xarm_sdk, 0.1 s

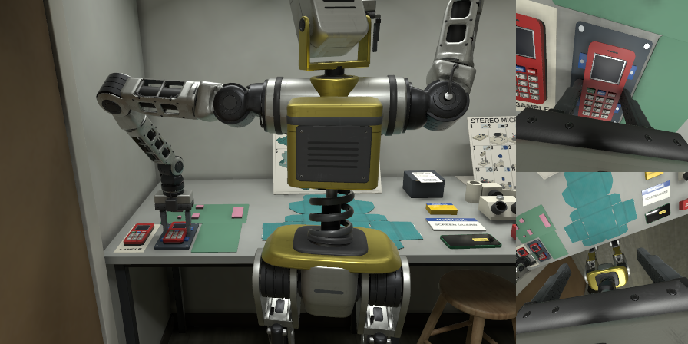R 338 -48 554, 0 0 -100, 0 -100 0, 110. L 241 472 27, 0 0 -100, 13 -99 0, 61. Base. Camera -869 4 589, 94 17 -31, 17 -98 -3
right.set_servo_cartesian([337.8, -47.6, 554.5, -179.9, 0.0, 0.0])
right.set_gripper_position(850)
left.set_servo_cartesian([241.0, 472.0, 26.6, -179.9, 0.1, 7.5])
left.set_gripper_position(475)
base.move(0.0, 0.0, 0.0)

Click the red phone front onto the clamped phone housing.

right.set_servo_cartesian([338.0, -47.5, 554.3, -179.9, 0.0, 0.0])
left.set_servo_cartesian([241.0, 472.0, 17.6, -180.0, 0.0, 7.5])
left.set_gripper_position(413)
